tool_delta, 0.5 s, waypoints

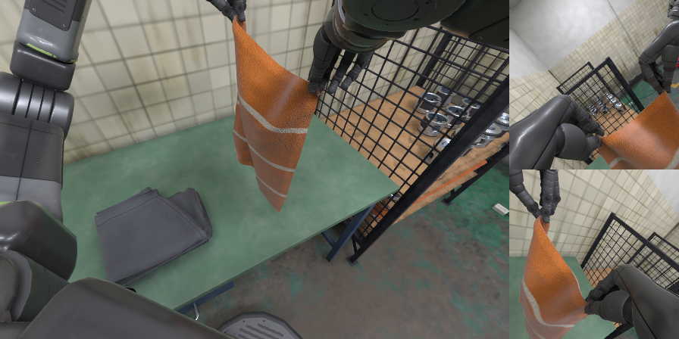R 97 174 335, -10 96 25, 33 -21 92, 0, tips 16 43 126, 21 54 126, 5 49 126, -13 47 122, -28 49 109. L -32 116 470, 41 91 8, -87 42 -25, 0, tips 13 -41 124, 22 -52 126, 3 -48 126, -12 -47 122, -27 -48 109. Base. Head 20 49. Camera 1481, 0 75 66, 100 0 0

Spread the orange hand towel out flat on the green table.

R526496490484480511500t505544476i498476489m500488493r500500500l500500500 L465546511497485474500t508463478i496526488m503512493l500500500 B500500500 E499499
